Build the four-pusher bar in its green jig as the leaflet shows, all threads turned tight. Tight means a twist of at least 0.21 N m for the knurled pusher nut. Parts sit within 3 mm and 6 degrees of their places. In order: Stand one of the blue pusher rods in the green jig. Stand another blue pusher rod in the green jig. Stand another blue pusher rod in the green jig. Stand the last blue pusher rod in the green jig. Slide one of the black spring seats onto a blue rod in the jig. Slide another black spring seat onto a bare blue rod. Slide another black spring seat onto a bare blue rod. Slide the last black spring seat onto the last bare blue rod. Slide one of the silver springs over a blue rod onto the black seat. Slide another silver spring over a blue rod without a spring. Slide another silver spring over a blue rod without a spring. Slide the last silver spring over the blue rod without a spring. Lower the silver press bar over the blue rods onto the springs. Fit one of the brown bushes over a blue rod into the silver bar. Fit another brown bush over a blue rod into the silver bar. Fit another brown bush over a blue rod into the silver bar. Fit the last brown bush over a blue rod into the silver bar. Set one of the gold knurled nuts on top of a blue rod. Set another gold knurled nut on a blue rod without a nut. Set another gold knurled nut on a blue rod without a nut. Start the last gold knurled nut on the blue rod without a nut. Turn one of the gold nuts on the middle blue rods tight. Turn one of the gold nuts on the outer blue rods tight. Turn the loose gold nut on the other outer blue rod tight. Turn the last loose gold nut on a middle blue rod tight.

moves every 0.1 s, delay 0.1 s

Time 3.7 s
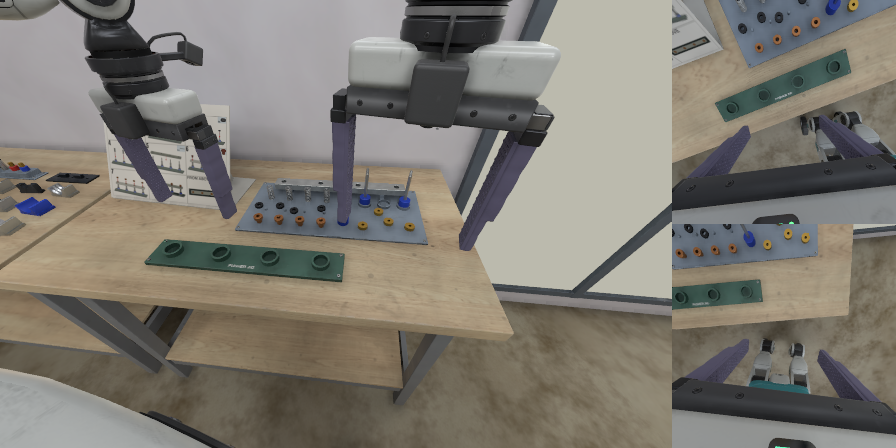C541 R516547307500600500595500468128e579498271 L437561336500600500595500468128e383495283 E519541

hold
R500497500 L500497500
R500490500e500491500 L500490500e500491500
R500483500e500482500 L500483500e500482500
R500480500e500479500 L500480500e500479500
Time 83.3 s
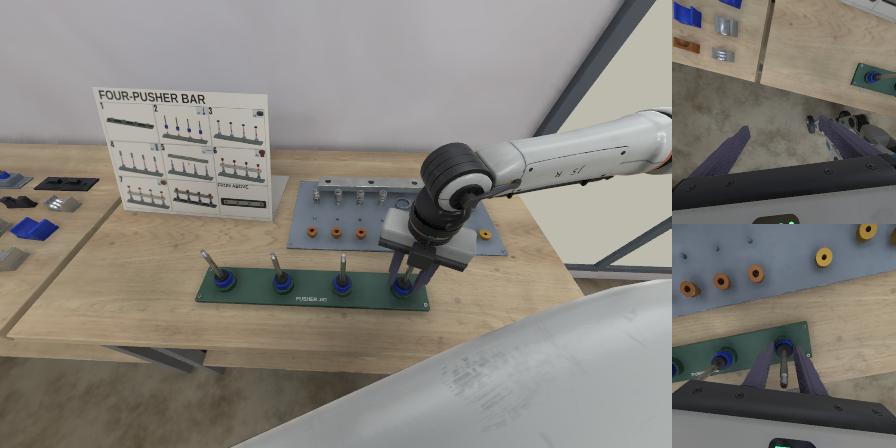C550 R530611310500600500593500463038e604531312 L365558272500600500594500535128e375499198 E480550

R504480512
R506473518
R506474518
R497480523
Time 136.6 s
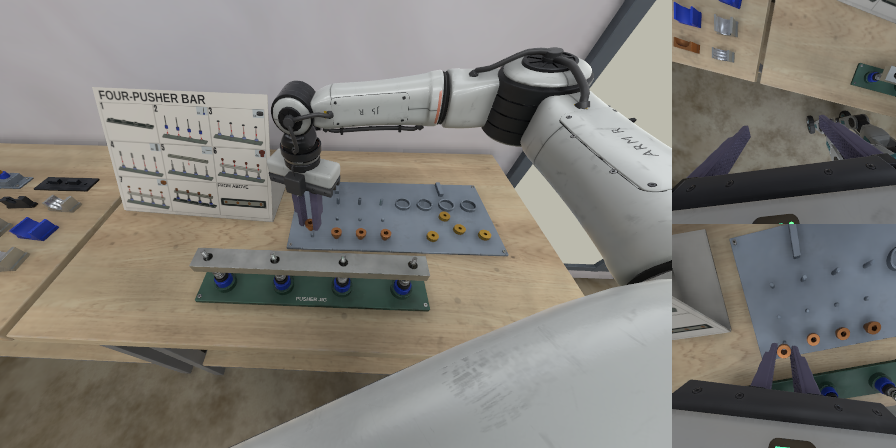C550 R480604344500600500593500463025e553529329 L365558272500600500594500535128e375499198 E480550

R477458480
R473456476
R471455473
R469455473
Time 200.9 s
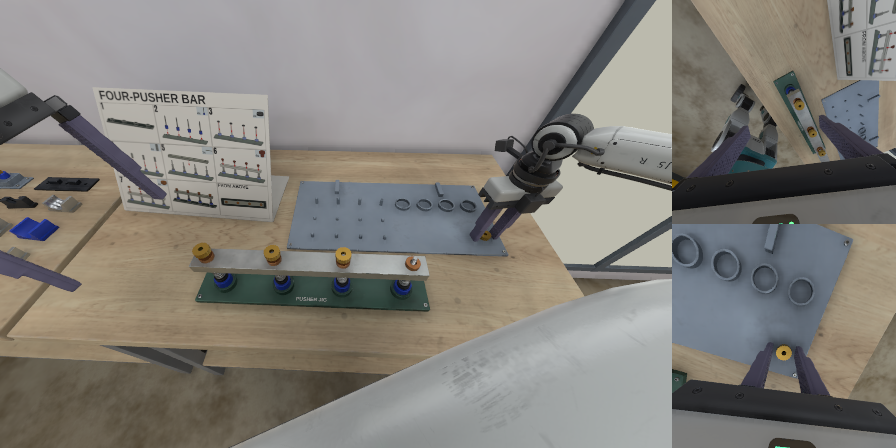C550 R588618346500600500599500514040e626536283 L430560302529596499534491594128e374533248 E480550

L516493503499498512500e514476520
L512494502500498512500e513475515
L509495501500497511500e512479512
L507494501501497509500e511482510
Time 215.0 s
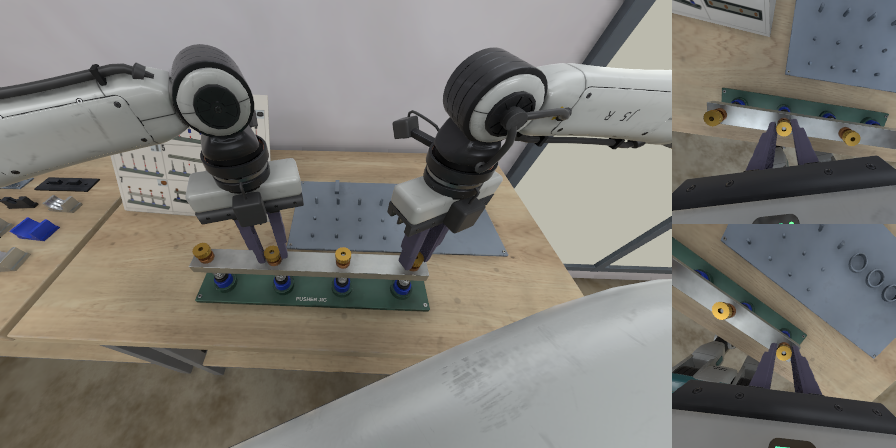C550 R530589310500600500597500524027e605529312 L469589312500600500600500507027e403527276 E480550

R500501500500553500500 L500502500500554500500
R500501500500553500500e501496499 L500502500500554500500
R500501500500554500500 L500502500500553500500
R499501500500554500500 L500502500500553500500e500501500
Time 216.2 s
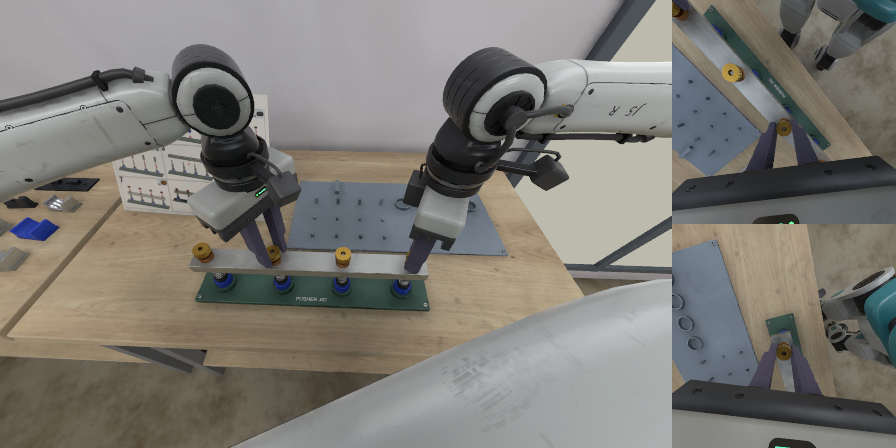C550 R530589310500600500441500419027e605526311 L469589312500600500428500430027e403531277 E480550

R499501500500553500500e499496500 L500502500500554500500
R499501501500553500500 L500502500500554500500
R499501501500554500500 L500502500500553500500
R499501501500554500500 L500502501500553501500e500500500
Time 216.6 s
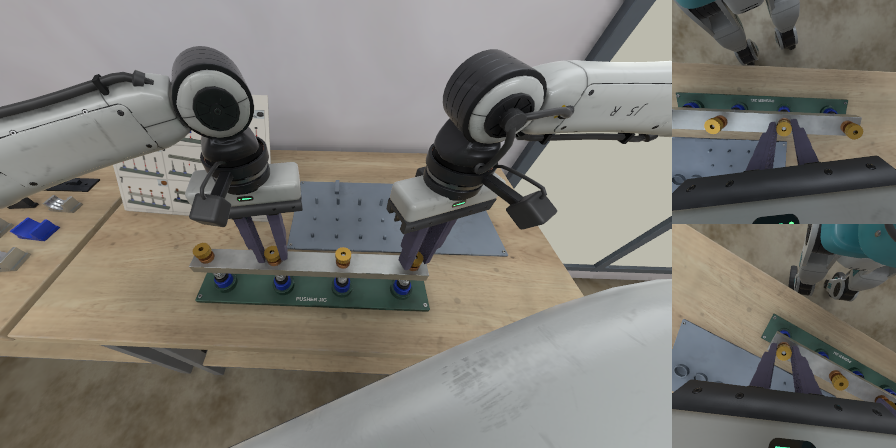C550 R530590310500600500401500487027e605525311 L469589312500600500400500504027e403532277 E480550

R500501501500553500500 L500502501500554500500
R500501501501549500500e501497499 L500502500500550500500
R500501500501531500500 L500502500500531500500
R500501501500511500500
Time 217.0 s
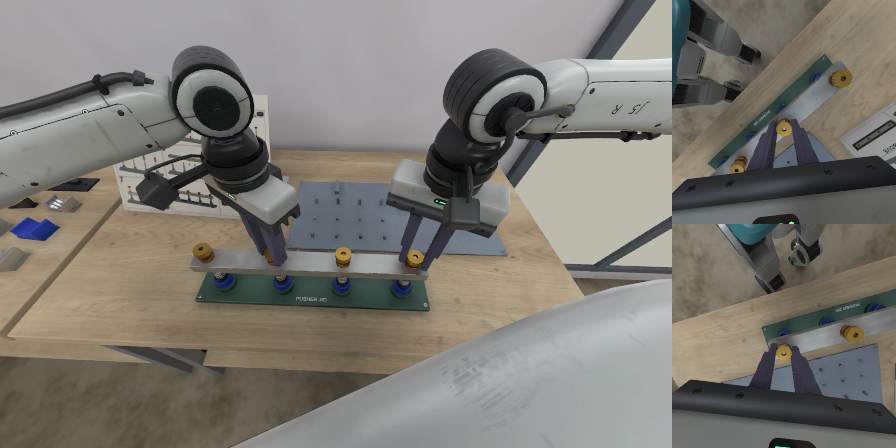C550 R530589310500600500414500551027e605524311 L469589312500600500424500565027e403532277 E480550

R500501501
L500501500500500500500
R500501501500500500510 L500501500500500500510
R500501501500500500508 L500501501500500500508
R500500500500496500500 L500500501500496500500
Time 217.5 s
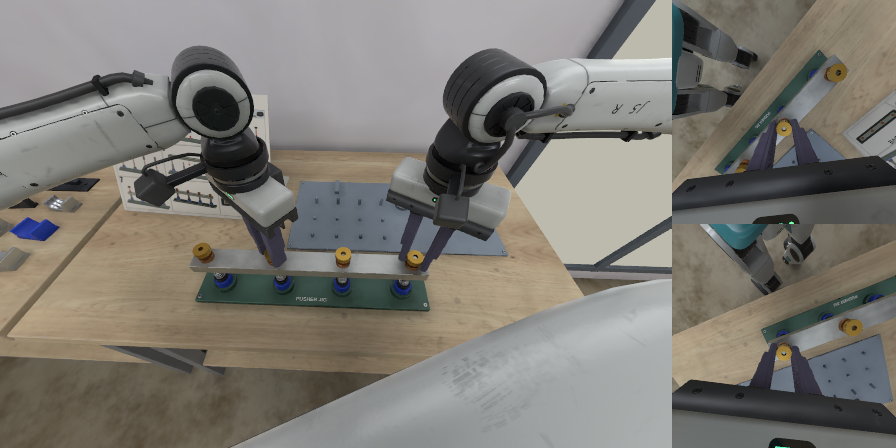C550 R530589310500600500415500553027e605524311 L469589312500600500425500567027e403532277 E480550

R500500500500477500500 L500500500500477500500
R500500500500457500500 L500500500500457500500
R500500501500448501500e501500499 L500500500500448500500e500496499
R500500500500446501500 L500500500500447500500
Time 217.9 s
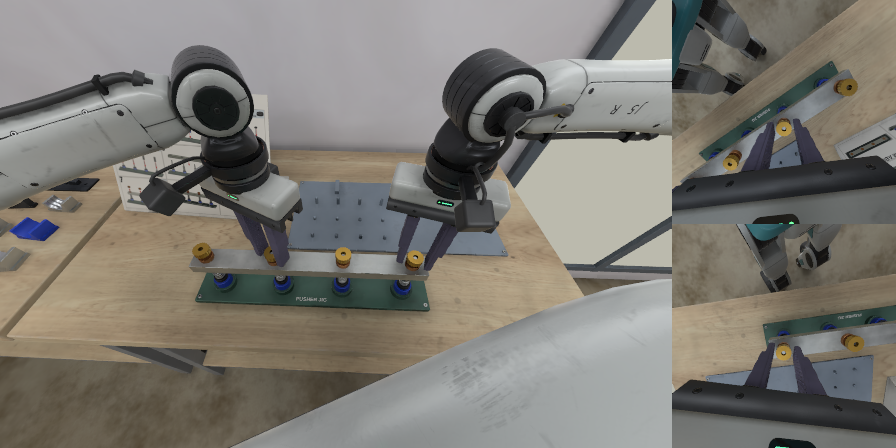C550 R530589310500600500401500512035e605525311 L469589312500600500404500528035e403532277 E480550

R500500500500446500500 L500500500500447500500
R500500500500447500500 L500501500500447500500
R500500500500447500500 L500500500500447500500e500497500
R500500500500447500500 L500500500500447500500
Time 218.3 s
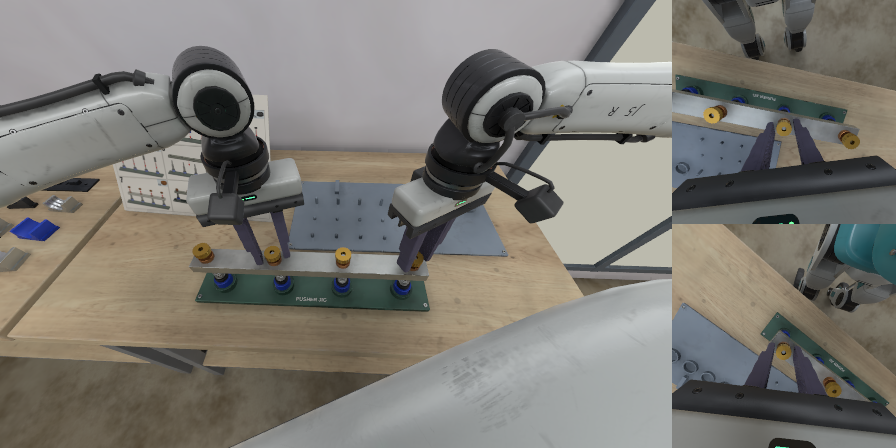C550 R530590310500600500423500436035e605526311 L469590312500600500413500450035e403531277 E480550

R500500500500447500500 L500500500500446500500
R500500500500447501500e501501499 L500501500500446500500e500497498
R500500500500447501500 L500500500500447500500
R500500500500446500500 L500499500500447500500
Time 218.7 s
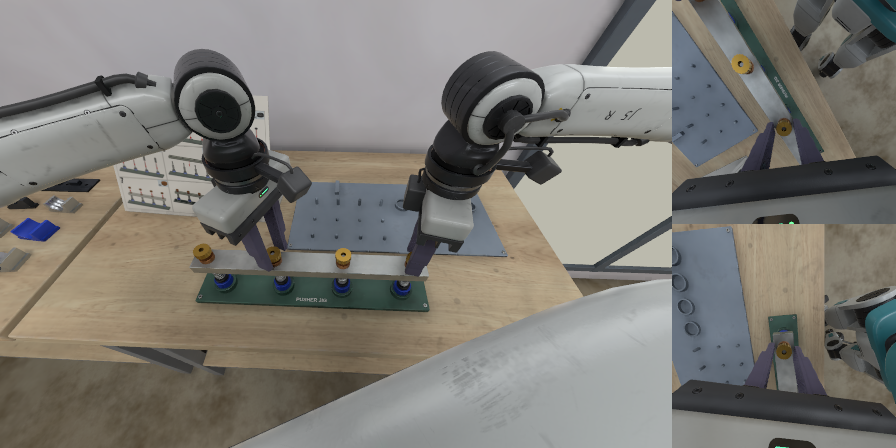C550 R530590310500600500494500400035e605527311 L469590312500600500477500403035e403530276 E480550

R500500500500446500500 L500499500500447500500
R500500500500447500500e500500500 L500500500500447500500e500495499
R501500500500447500500 L500500500500447500500
R500500500500447500500 L500500500500447500500
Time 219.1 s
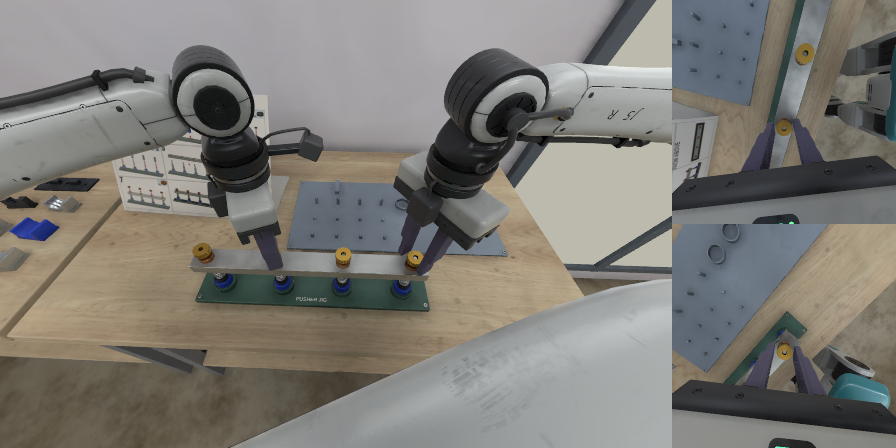C550 R530589310500600500568500427035e605527311 L469589312500600500555500416035e403528276 E480550

R500500500500447500500 L500500500500447500500
R500500500500447500500e499500501 L500500500500447500500e500496499
R500500500500447500500 L500500500500446500500
R500500500500446500500 L500500500500446500500
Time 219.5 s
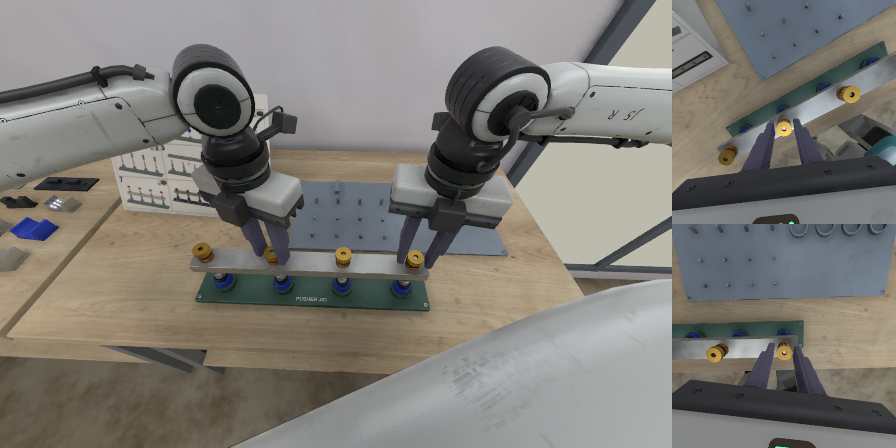C550 R530589310500600500600500499035e605529311 L469589312500600500598500482035e403527276 E480550

R500501500500446500500 L500501500500447499500e499496499
R500500500500451500500 L500500500500451499500
R500500500500470500500 L500500500500469500500
R500500500500489500500
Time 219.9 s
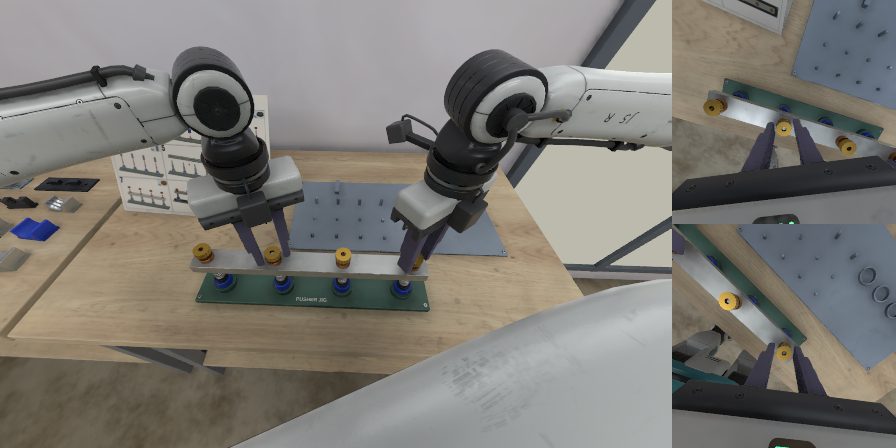C550 R530590310500600500574500567035e605530312 L469590312500600500584500554035e403526276 E480550

hold
R500500500
R500500500500501500480 L500500500500500500480
hold
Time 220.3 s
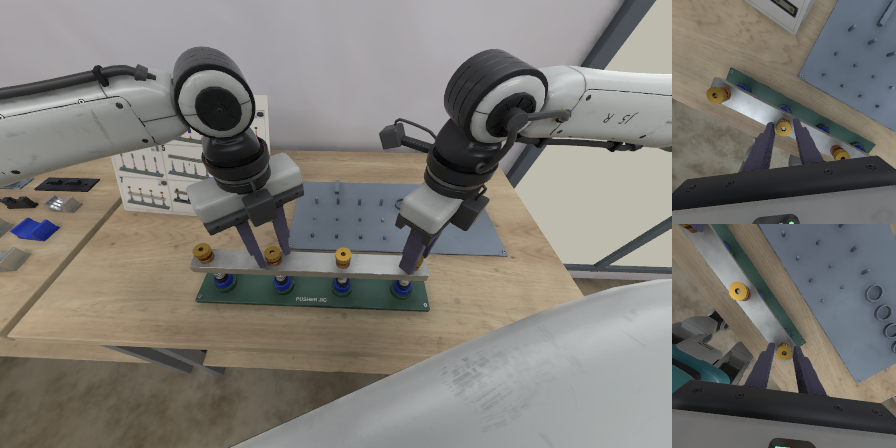C550 R530590310500600500571500570035e605530312 L469590312500600500582500557035e403526276 E480550

hold
hold
hold
L500500500
R500500500500503500500 L500500500500504500500
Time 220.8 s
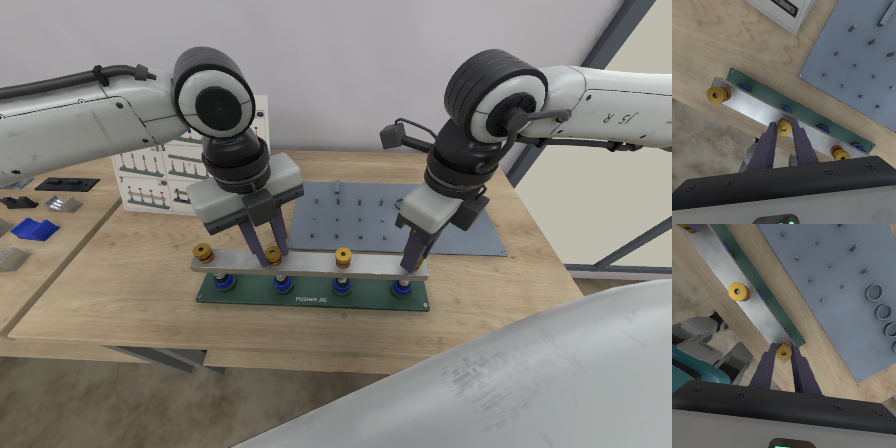C550 R530590310500600500571501570027e605530312 L469590312500600500582500557027e403526276 E480550

R500501500500522499500e499497501 L500501500500523500500
R500501500500543499500 L500501500500543500500
R500502500500552500500 L500501500500551500500
R500502500500553500500e500497499 L500501500500553500500e500501500
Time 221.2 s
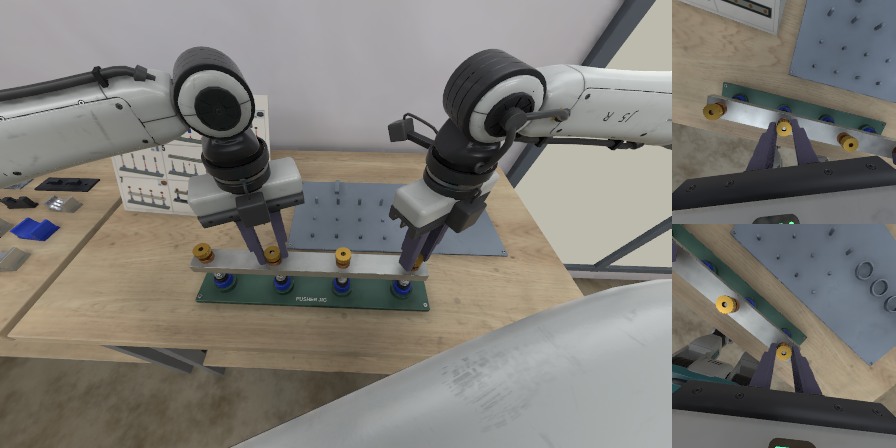C550 R530590310500600500594500533027e605529312 L469590312500600500599500516027e403528276 E480550

R500502500500553500500 L500501500500553500500
R500502500500553500500 L500501500500553500500
R500502500500553500500 L500501500500554501500
R500502500500554500500e498497500 L500501500500554501500
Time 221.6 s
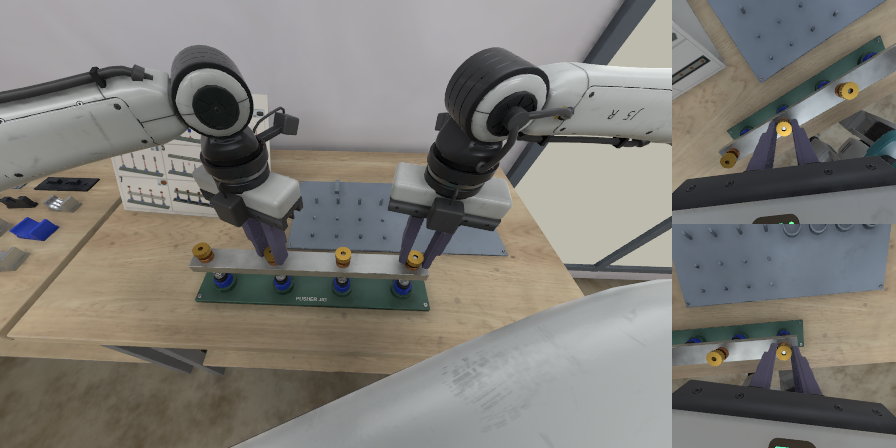C550 R530589310500600500589500455027e605528311 L469589312500600500580500440027e403529276 E480550

R499502500500554500500 L500501500500553500500
R499502500500553500500 L500501500500553500500
R499502500500553500500 L500501500500554500500e500500500
R500502500500553500500 L500501500500554500500
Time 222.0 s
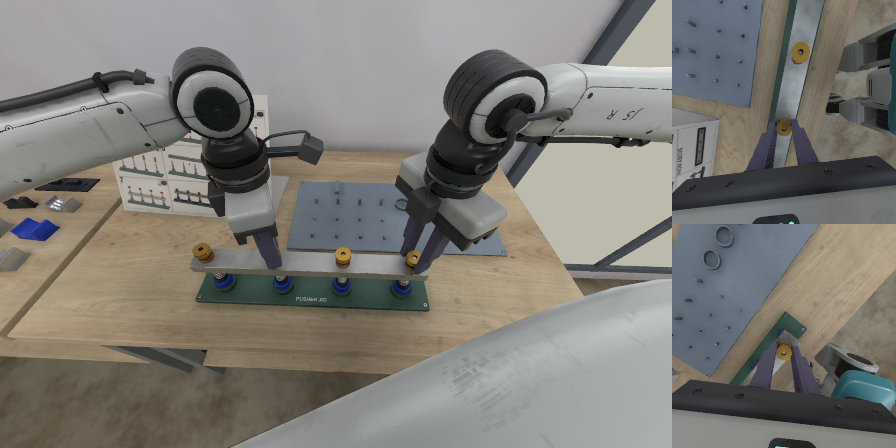C550 R530590310500600500528500404027e605527311 L469590312500600500511500401027e403530277 E480550

R499502500500553500500e502495499 L500501500500553500500
R499502500500554500500 L500501500500553500500
R499502500500554500500 L500501500500553500500
R499502500500553501500 L500501500500553500500e500500500
